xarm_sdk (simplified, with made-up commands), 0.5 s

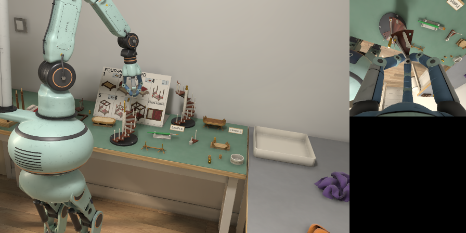R 264 -230 260, 1 -15 -99, -6 -99 15, 12, tips 0 -14 146, 12 6 147, -12 7 146. Base. Camera -1159 -765 795, 90 20 -39, 26 -96 8
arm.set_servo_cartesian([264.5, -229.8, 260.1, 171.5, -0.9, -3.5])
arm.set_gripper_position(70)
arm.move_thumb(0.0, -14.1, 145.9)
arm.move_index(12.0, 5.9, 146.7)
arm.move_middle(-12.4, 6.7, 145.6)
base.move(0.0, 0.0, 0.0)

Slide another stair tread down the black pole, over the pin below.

arm.set_servo_cartesian([259.9, -188.9, 244.7, 171.3, -0.9, -5.6])
arm.set_gripper_position(3)
arm.move_thumb(0.0, -1.9, 139.7)
arm.move_index(-5.2, -4.6, 135.8)
arm.move_middle(1.8, -0.8, 137.3)
base.move(0.0, 0.1, 0.0)
